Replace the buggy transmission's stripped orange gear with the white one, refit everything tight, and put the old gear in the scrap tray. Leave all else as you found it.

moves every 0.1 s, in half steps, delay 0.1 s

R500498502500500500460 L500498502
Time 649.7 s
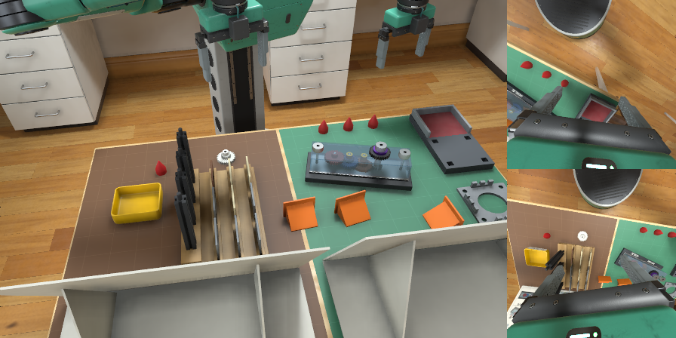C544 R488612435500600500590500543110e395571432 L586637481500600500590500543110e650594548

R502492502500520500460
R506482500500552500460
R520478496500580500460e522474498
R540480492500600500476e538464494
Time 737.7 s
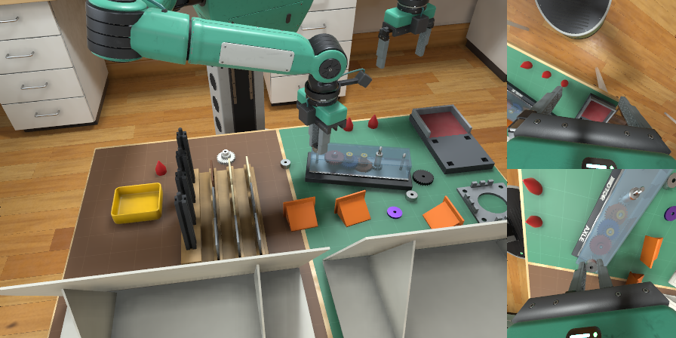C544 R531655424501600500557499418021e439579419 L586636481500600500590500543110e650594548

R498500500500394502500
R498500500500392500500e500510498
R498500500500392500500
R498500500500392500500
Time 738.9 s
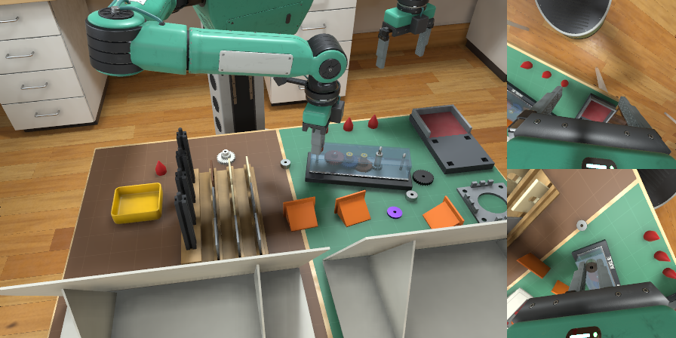C544 R530655423500600500533500595021e438585418 L586636481500600500590500543110e650594548

hold
R500500500500506500527
R500500500500518500500
R498498502500556500500e506488502
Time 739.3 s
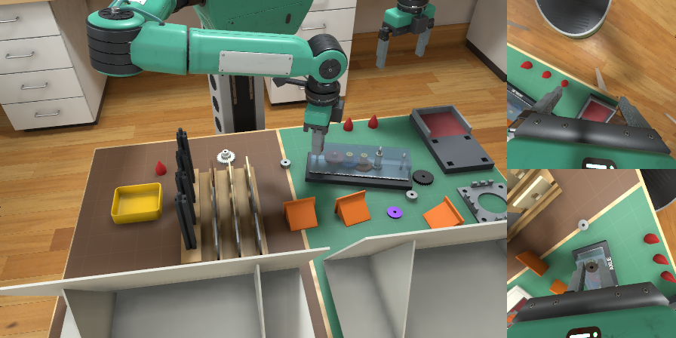C544 R530655423500600500532500595036e438585418 L586637481500600500590500543110e650595548

R498496504498594500500
R498496502498612500500
R498498502500616500500
R498500500500616500500
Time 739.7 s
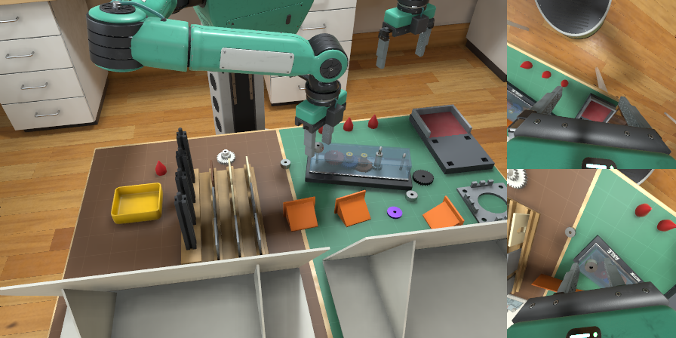C544 R531655424500600499578500563048e439583419 L586636481500600500590500543110e650595548

R498500500500616500500e504492500
R498498500500616498500
R498496502500616498500
R498498502500616500500e504490502
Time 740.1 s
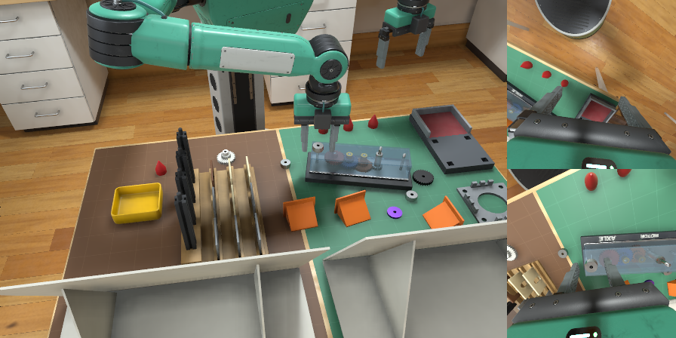C544 R531655423500600500599500484048e439581419 L586636481500600500590500543110e650594548

R500498502500616500500
R500498502500618500500
R498500502500616500500
R498498500498616500500e506488502
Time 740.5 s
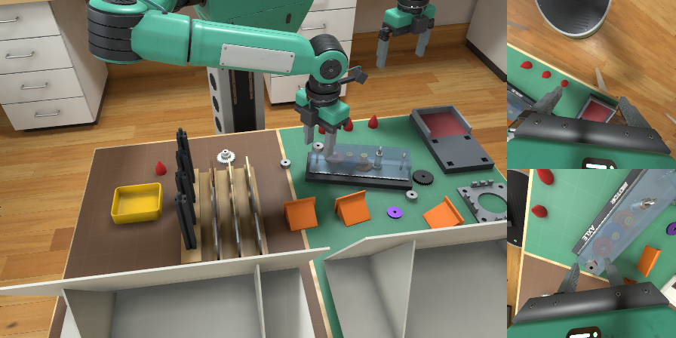C544 R531655424500600500554500416048e440579419 L586637481500600500590500543110e650594548

R498498500498616500500
R498498502500616500500
R498500502500618500500e506490502
R498498500500618500500
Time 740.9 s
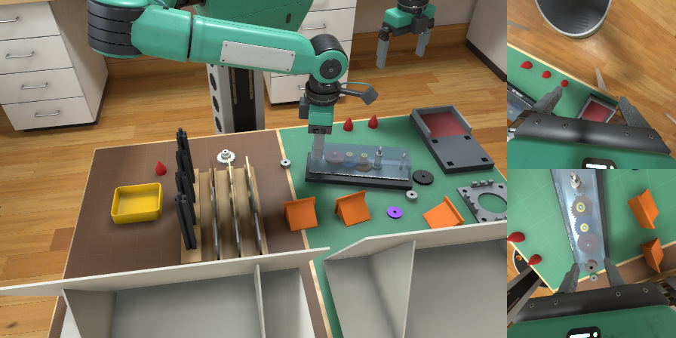C544 R531655423500600500474500403048e440577420 L586637481500600500590500543110e650594548

R498498502498616500500e506482504
R498498502498616500500
R498498502500616500500
R498498500500616498500e506484504
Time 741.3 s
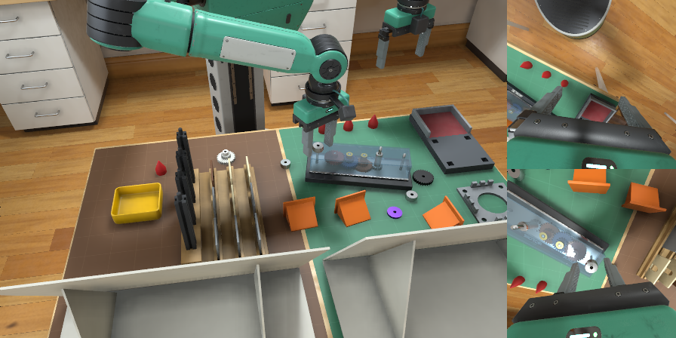C544 R531655423500600499411500455048e441573420 L586637481500600500590500543110e650594548

R498498500500616498500
R498498502500616500500
R498498502500616500500
R498500500500618500500
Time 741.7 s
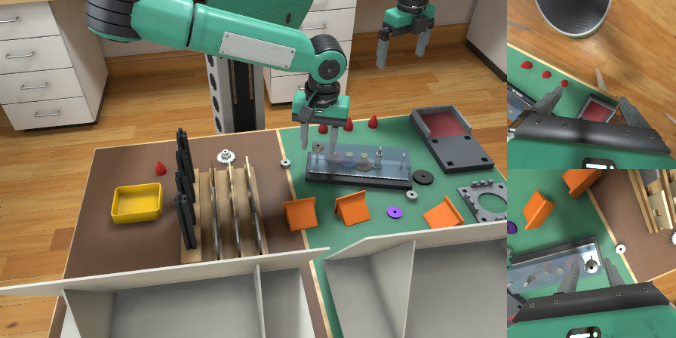C544 R531655423501600500406501535048e442570421 L586636481500600500590500543110e650594548

R498500502500608500460e512480506
R500498502500564500460
R498496502500510500460
R498498500500450500500
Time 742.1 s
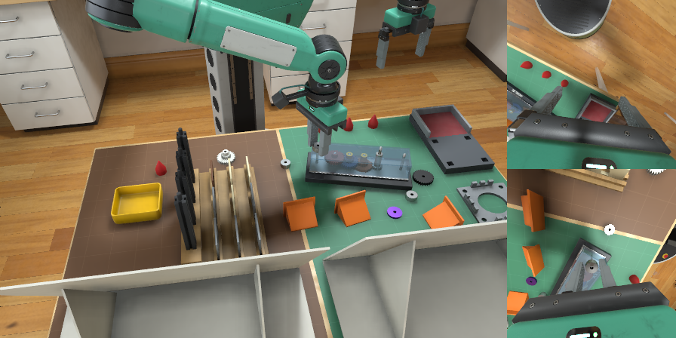C544 R531655424500600500452500587022e443566422 L586636481500600500590500543110e650594548

R498498500500406500500
R498498500500388500500
R498498500500384500500
R498498500500384500500e500516496
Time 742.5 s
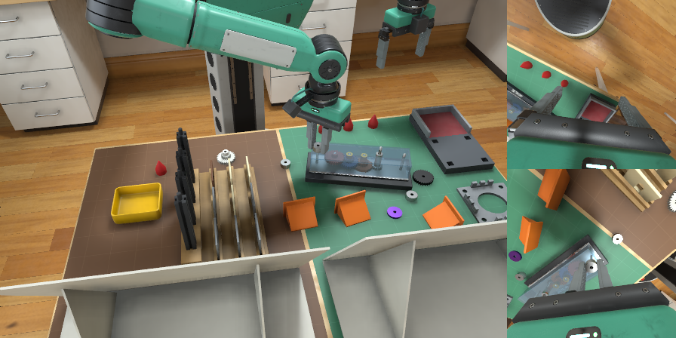C544 R531655424500600500413500550021e442570421 L586637481500600500590500543110e650594548

R498498500500384500500
R498498500500384500500
R498498500500384500500
R498498500500384500500
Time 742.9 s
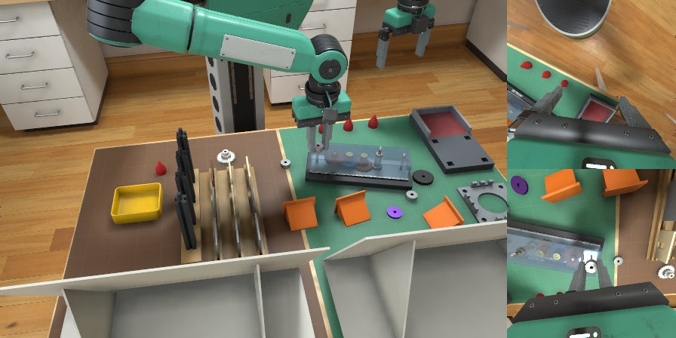C544 R531655424500600500405500469021e441573420 L586637481500600500590500543110e650594548

R498498500500382500500e498516496
R498498500500382500500
R498498500500382500500
R498498500500384500500e500512498
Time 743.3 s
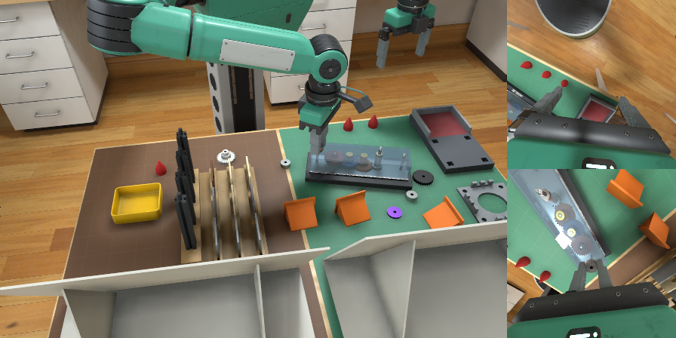C544 R530655423500600500460500409021e440576420 L586636481500600500590500543110e650594548

R498498500500384500500
R498498500500384500500
R498498500500384500500
R498498500500384500500e500512498
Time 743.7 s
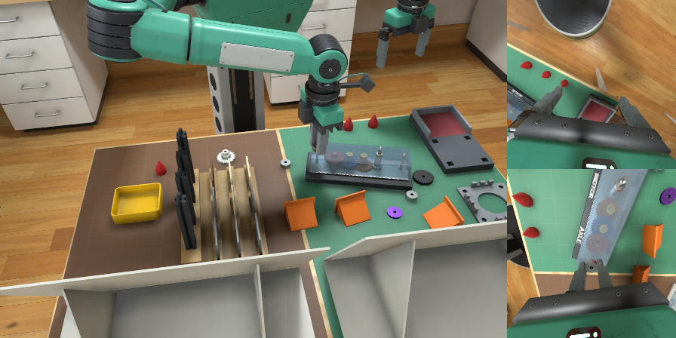C544 R530655423500600500541499409021e439579419 L586637481500600500590500543110e650594548

R498498500500384500500
R498498500500382500500
R498498500500382500500e500512498
R498498500500382500500
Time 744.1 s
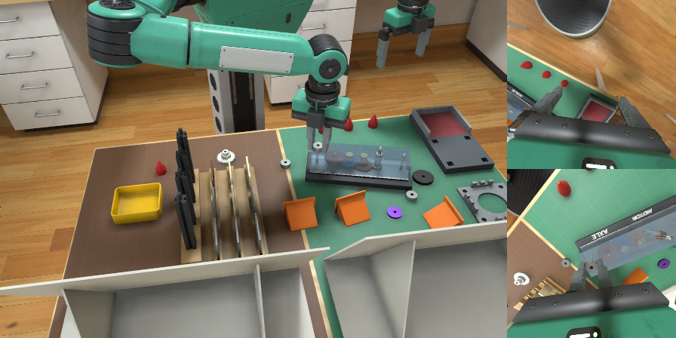C544 R531655423500600500595499469021e439582419 L586637481500600500590500543110e650594548

R498498500500384500500
R498498500500384500500e504506500
R498498500500384500500
R498498500500384500500
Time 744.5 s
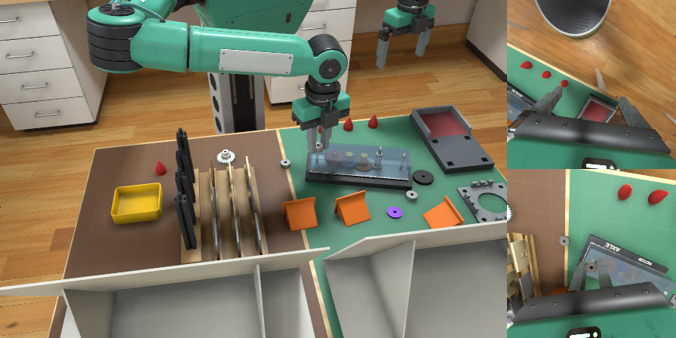C544 R531655423500600500587500550021e438583419 L586637481500600500590500543110e650594548

R498498500500390500500
R498498500500428500500
hold
hold
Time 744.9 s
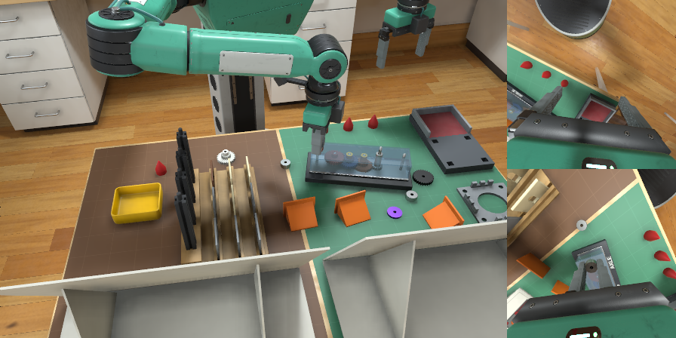C544 R531655423500600500533500595021e438585418 L586636481500600500590500543110e650594548

hold
R498498500500506500527
R498498500500518500500
R498498502500556500500e504492500
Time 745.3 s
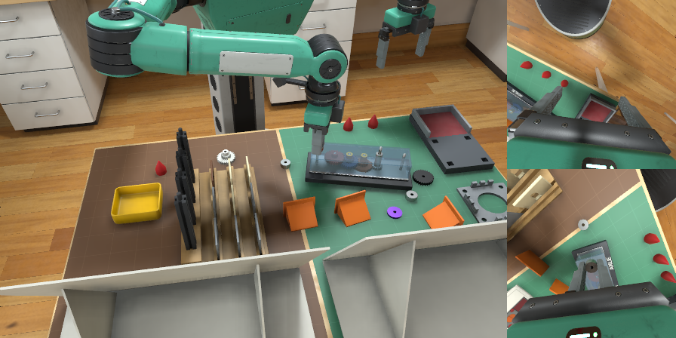C544 R530655423500600500532500595032e438585418 L586637481500600500590500543110e650594548

R500498504500594500500
R500498504500614500500
R498500502500616500500e506492502
R498498500500616500500
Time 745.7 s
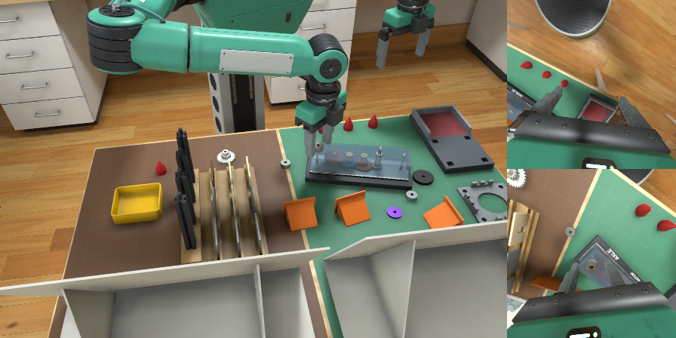C544 R531655423500600500578500563048e439584418 L586637481500600500590500543110e650594548

R498498502500616500500
R498498502500616500500
R498498502498616500500e506486502
R498498500498616500500
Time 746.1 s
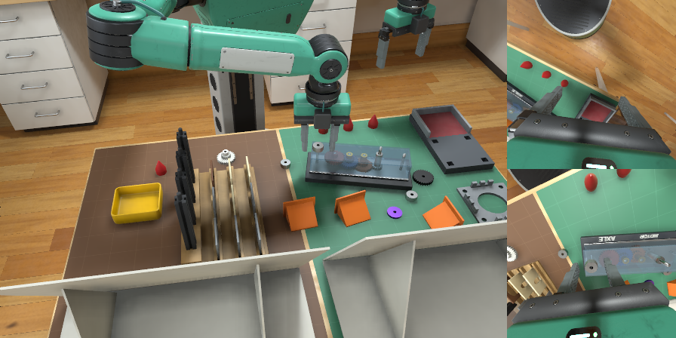C544 R531655423500600500599500484048e439582419 L586636481500600500590500543110e650594548

R498498502500616498500
R498500502500618498500
R498498500500618500500e506488502
R498498500500616500500
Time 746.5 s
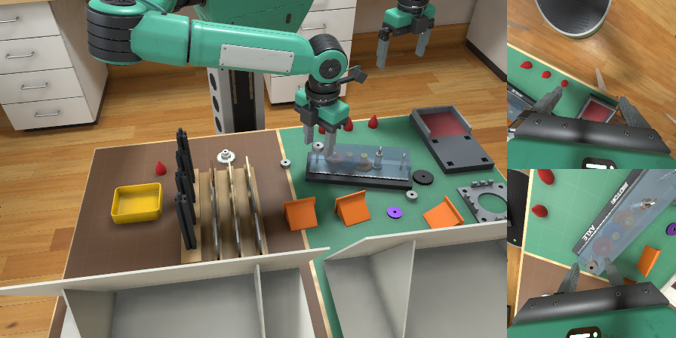C544 R531655424500600500554500416048e439580419 L586637481500600500590500543110e650594548

R498496500500616500500
R498500502500616500500
R498498502500616500500e506488502
R498498502498616500500
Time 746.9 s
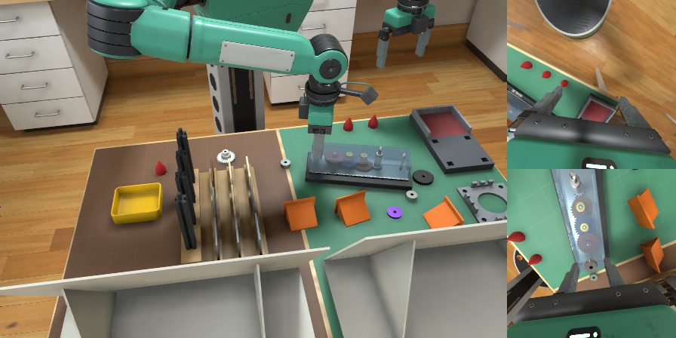C544 R531655423500600500474500403048e440577420 L586637481500600500590500543110e650594548

R500496502498616500500
R500498502500616500500e508484504
R498498500500618498500
R498498500500616500500
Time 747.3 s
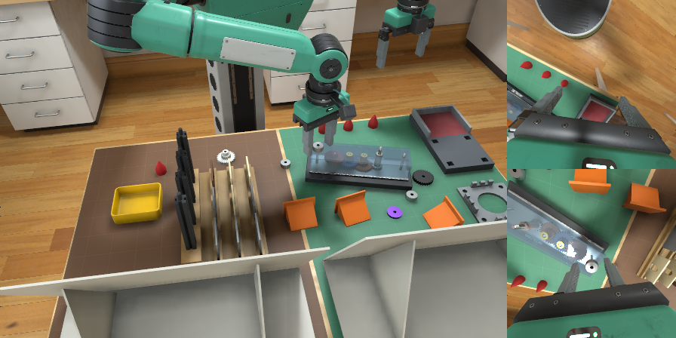C544 R531655423500600500411500455048e441574420 L586637481500600500590500543110e650594548

R498498502500616500500
R498500502500616500500e508484504
R498500502500618500500
R498496500500618500500
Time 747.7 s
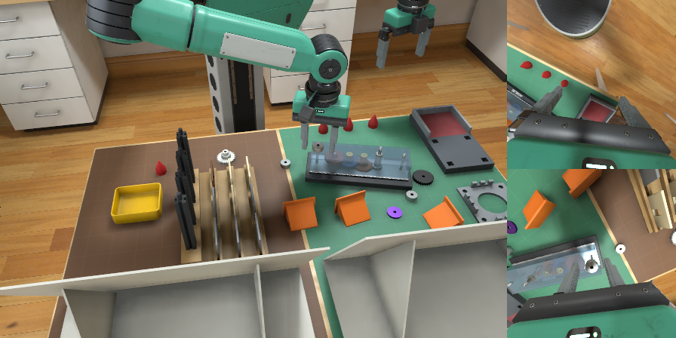C544 R531655423500600500407500536048e442571421 L586637481500600500590500543110e650594548

R498498500500608500460
R498498502500564500460
R498498502500510500460
R498498500500450500478e502506498
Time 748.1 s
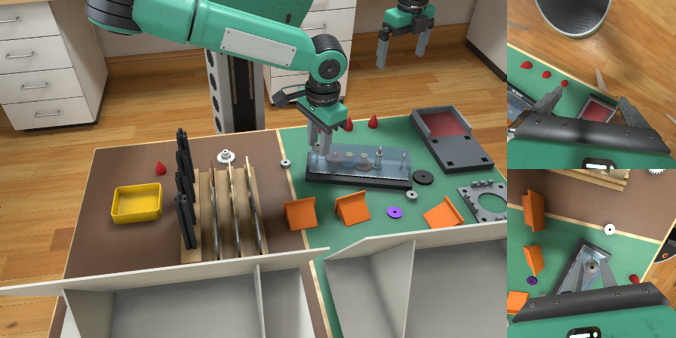C544 R531655423500600500452500588022e443567422 L586637481500600500590500543110e650594548

R498498500500406500500
R498498500500386500500
R498498500500384500500
R498498500500384500500e498518496
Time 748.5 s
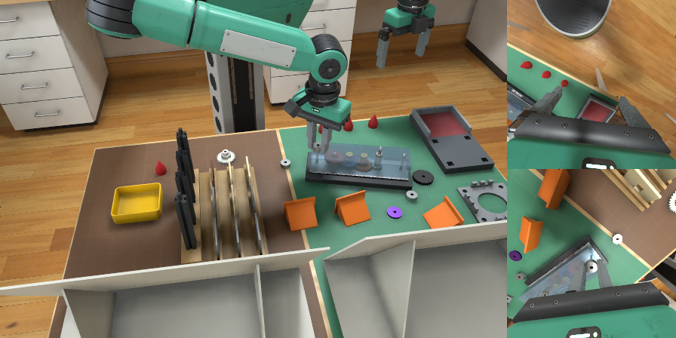C544 R531655423500600500413500550021e442570421 L586637481500600500590500543110e650594548

R498498500500384500500
R498498500500384500500
R498498500500384500500
R498498500500384500500e498516496
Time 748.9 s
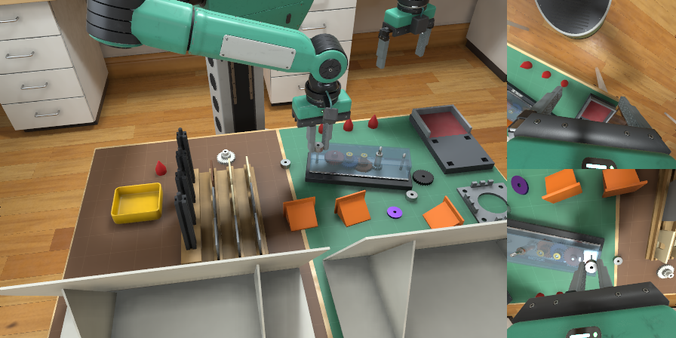C544 R531655423500600500405500469021e441573420 L586637481500600500590500543110e650594548

R498498500500384500500
R498498500500384500500
R498498500500382500500e502512498
R498498500500384500500
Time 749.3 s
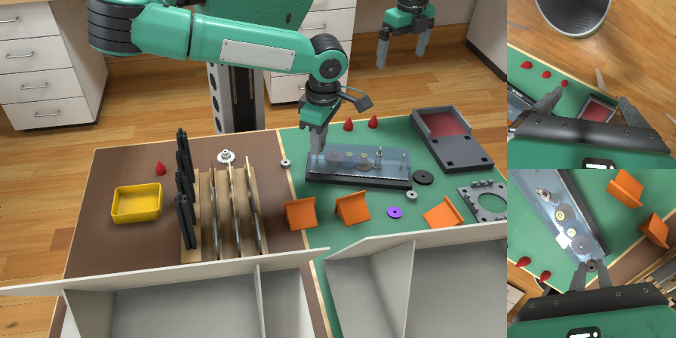C544 R531655423500600500459500409021e440577420 L586637481500600500590500543110e650594548

R498498500500384500500
R498498500500384500500
R498498500500382500500e500510498
R498498500500382500500
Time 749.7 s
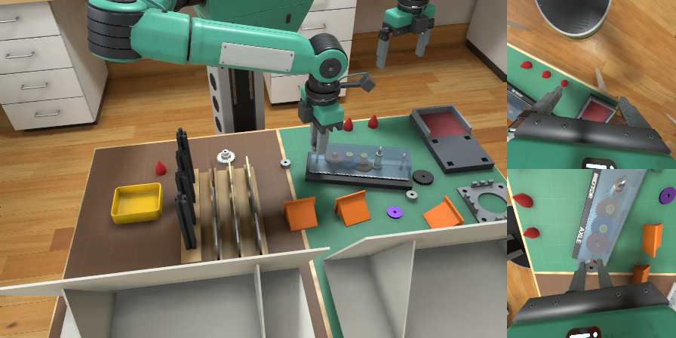C544 R531655423500600499540499408021e439579419 L586637481500600500590500543110e650594548

R498498500500384500500
R498498500500384500500
R498498500500384500500e500512498
R498498500500384500500
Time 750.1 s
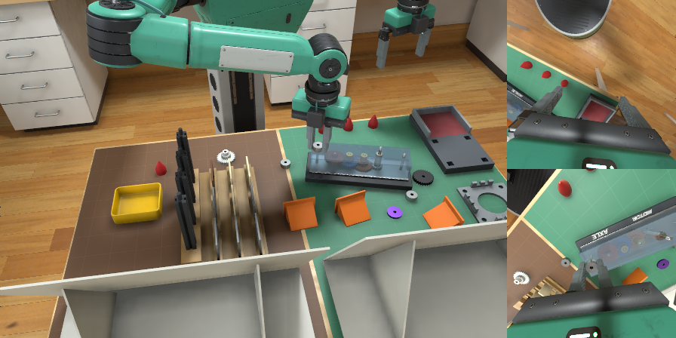C544 R531655423500600499595499470021e439582419 L586637481500600500590500543110e650594548

R498498500500384502500
R498498500500384502500e506506500
R498498500500382500500
R498498500500384500500
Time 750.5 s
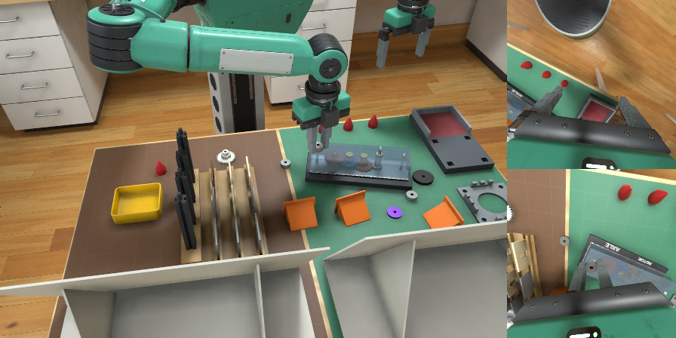C544 R530655423500600500587500550021e439583419 L586637481500600500590500543110e650594548

R498498500500392500500
R498498500500430500500
R498498500500472500500
hold
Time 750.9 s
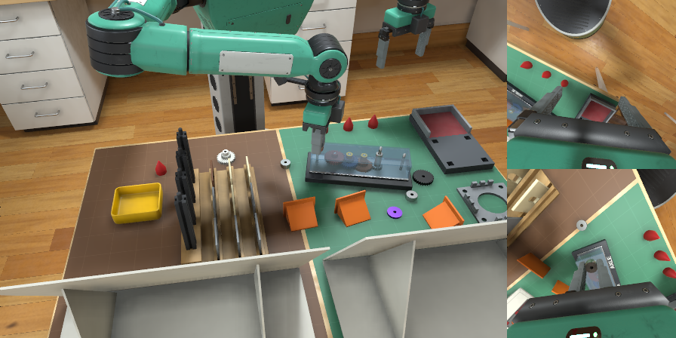C544 R530655423500600500533500594021e438585418 L586636481500600500590500543110e650595548

hold
R498498500500506500527e506496500
R498498500500518500500e504494500
R498498502500556500500
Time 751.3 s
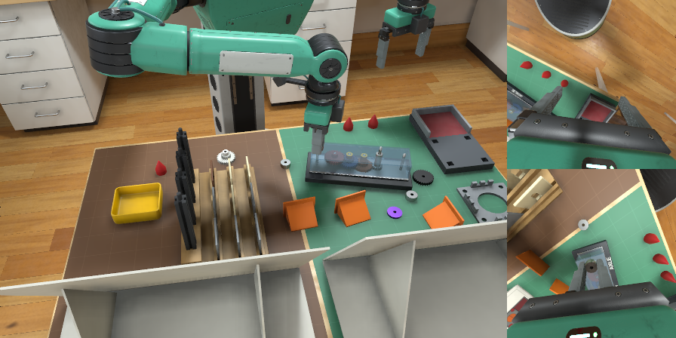C544 R530655423500600500532500595025e438585418 L586636481500600500590500543110e650594548

R500500504500594500500
R500498502500612500500e508490502
R498498502500616500500
R498498502500616500500
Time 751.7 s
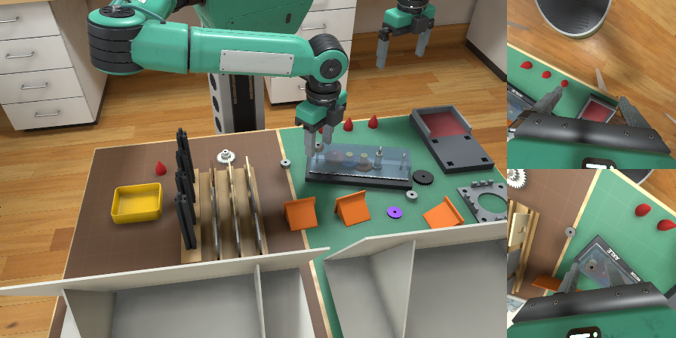C544 R531655423500600500578500563048e439584419 L586637481500600500590500543110e650594548

R498498502500618500500
R498498500498618500500
R498498500498616500500e506486502
R498498502500614498500
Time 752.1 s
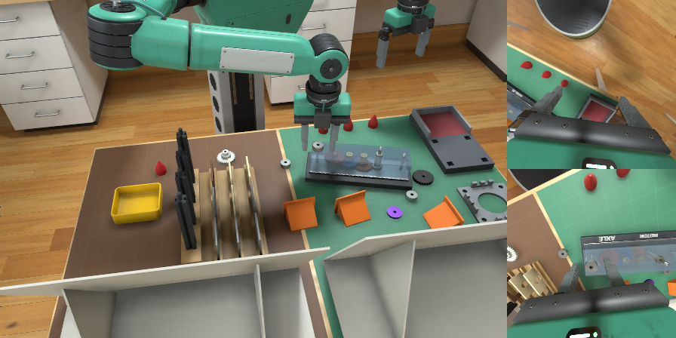C544 R531655423500600500599500483048e439582419 L586636481500600500590500543110e650595548

R498498502500616498500
R498500502500616500500
R498498500500618500500e506486502
R498498500500616500500
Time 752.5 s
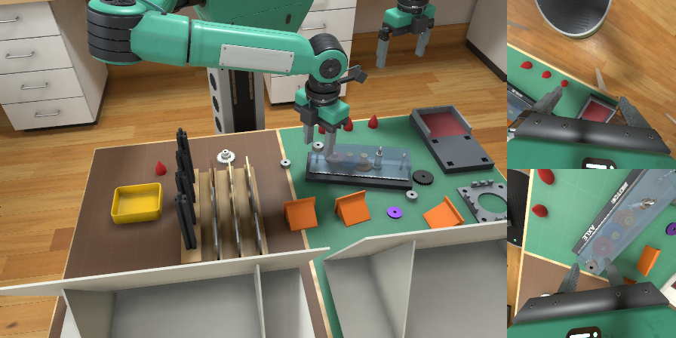C544 R531655423500600500554500416048e439580419 L586637481500600500590500543110e650595548

R498496502498616500500
R498500502500618500500
R498498502500616498500
R498498500500616500500e504488502
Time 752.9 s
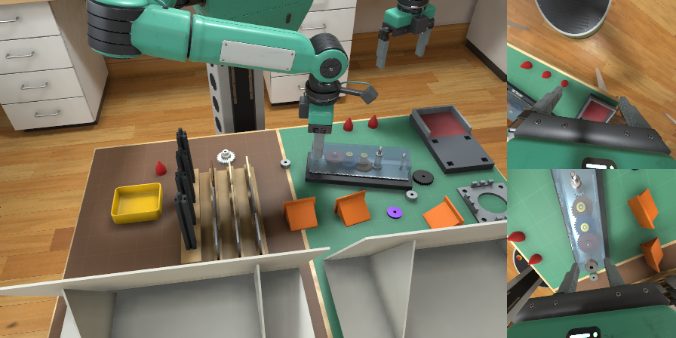C544 R531655423500600500474500403048e440577420 L586637481500600500590500543110e650594548

R498498502498616500500
R500498502498616500500
R498498502500616500500e508484504
R498498500500616500500
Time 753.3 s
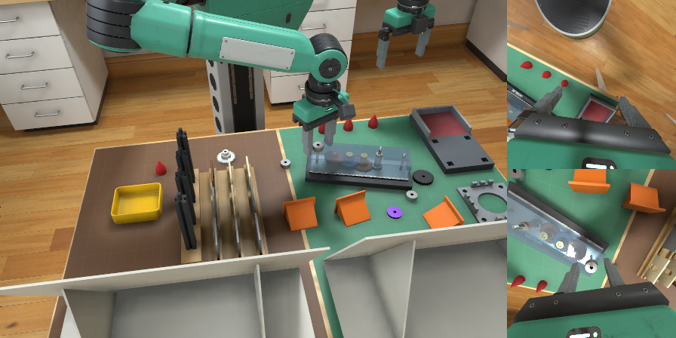C544 R531655424500600499411500455048e441574420 L586637481500600500590500543110e650594548

R498498500500616500500
R498498502500618500500
R498498502500618500500e510480506
R498498502500616500500
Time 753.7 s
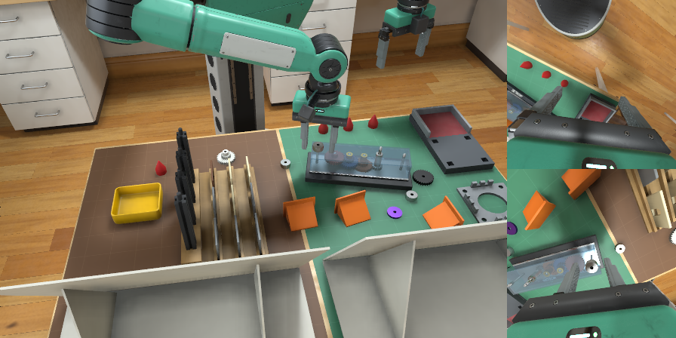C544 R530655423500600500407500537048e442571421 L586637481500600500590500543110e650594548

R498498500500606500460
R500498500500562500460
R498498502500510500460
R498498502500450500500
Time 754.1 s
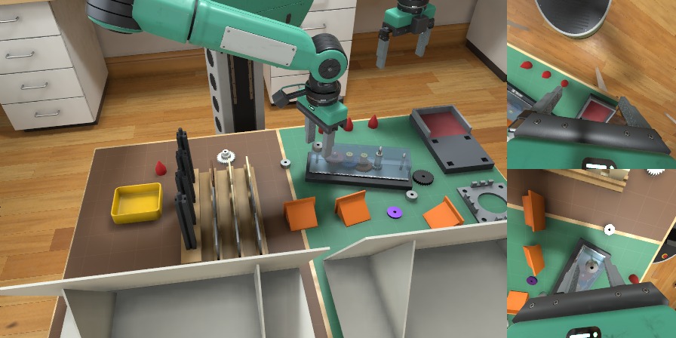C544 R531655423500600500451500587048e443567422 L586636481500600500590500543110e650594548

R498498502500408500500
R498500502500388500464e496520494
R498498500500384500500
R498498500500382500500
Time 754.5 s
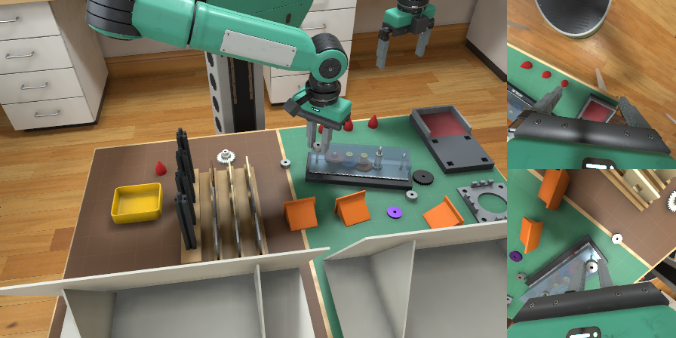C544 R531655423500600500414500550023e442570421 L586637481500600500590500543110e650594548

R498498500500382500500
R498498500500382500500e498516496
R498498500500384500500
R498498500500386500500
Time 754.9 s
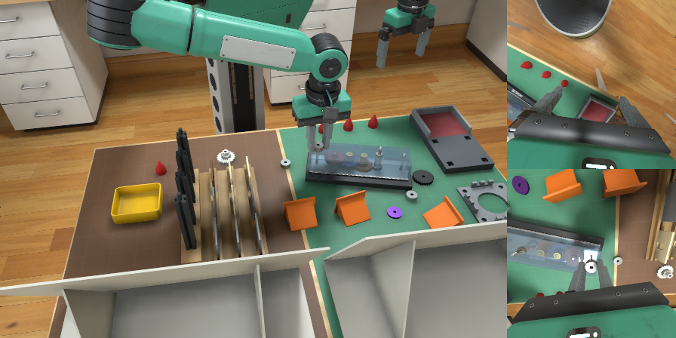C544 R531654423500600500405500468023e441574420 L586637481500600500590500543110e650594548

R498498500500384500500
R498498500500384500500e502510498
R498498500500382500500
R498498500500382500500
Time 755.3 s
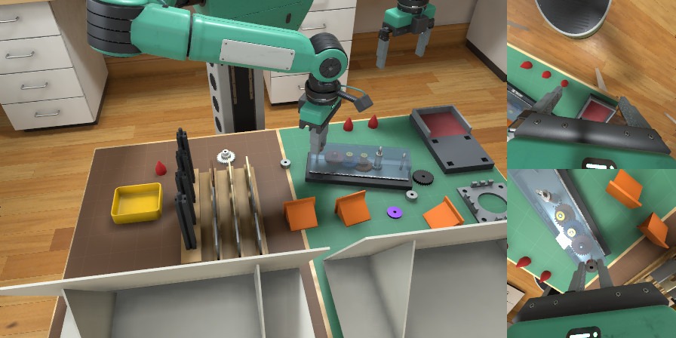C544 R531654423500600499459500409023e440576420 L586637481500600500590500543110e650594548

R498498500500384500500
R498498500500384500500
R498498500500384500500e502512498
R498498500500384500500
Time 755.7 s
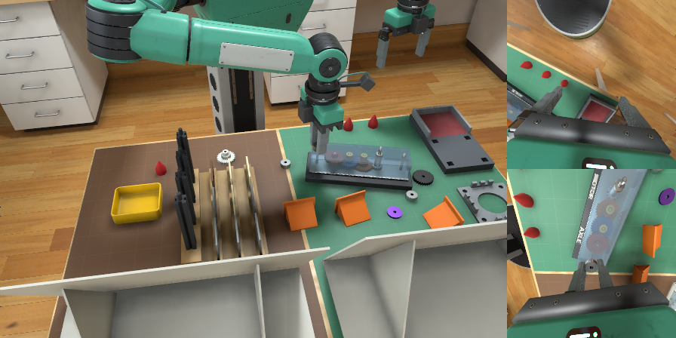C544 R531654423501600499541499409023e439580419 L586637481500600500590500543110e650594548

R498498500500384502500
R498498500500384502500e502512498
R498498500500382500500
R498498500500382500500e506506500
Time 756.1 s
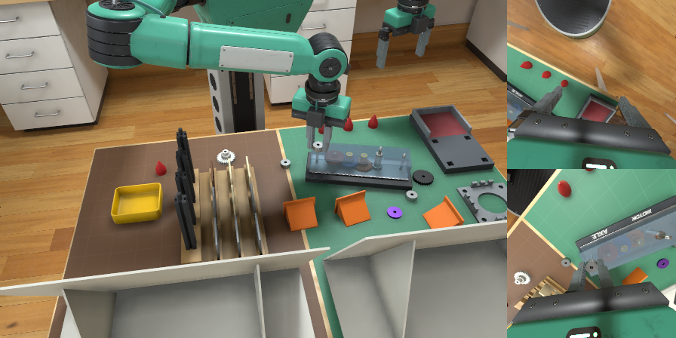C544 R531654423500600500595499469023e439582419 L586637481500600500590500543110e650594548

R498498500500384502500
R498498500500384500500
R498498500500384500500
R498498500500384500500e502508498
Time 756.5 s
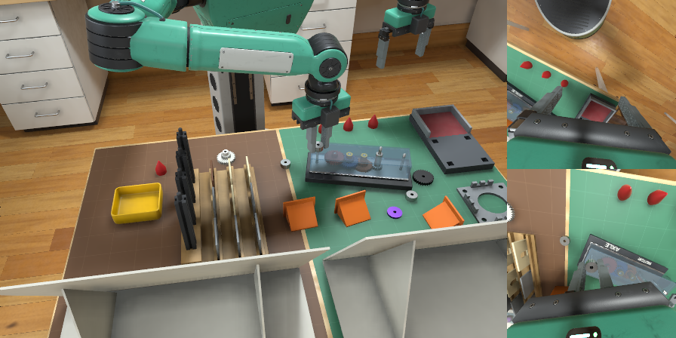C544 R530654423501600500587500550023e438584419 L586637481500600500590500543110e650595548

R498498500500390500500
R500498500500430500500
R500498500500472500500
hold
